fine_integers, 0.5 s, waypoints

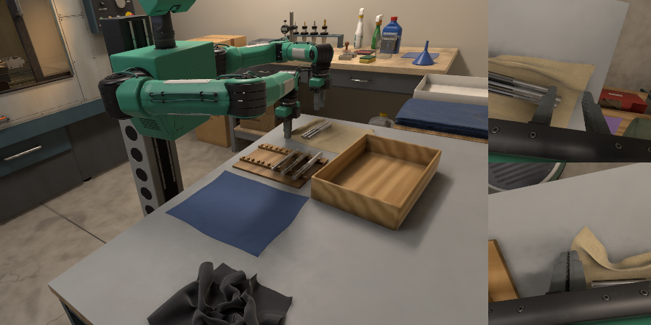R 437 177 14, 0 -1 -100, 11 99 -1, 2. L 497 375 74, 1 0 -100, 11 99 0, 36. Base. Camera 858 -877 514, -45 76 -48, 87 48 -6
43720,17719,1419,1768,31311,-154,200,49661,37544,7448,1741,31268,-3,3626,0,0,0

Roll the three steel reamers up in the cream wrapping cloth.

41329,18224,2234,1749,31320,-148,2193,49660,37542,7449,1741,31267,-3,3626,-11,22,0
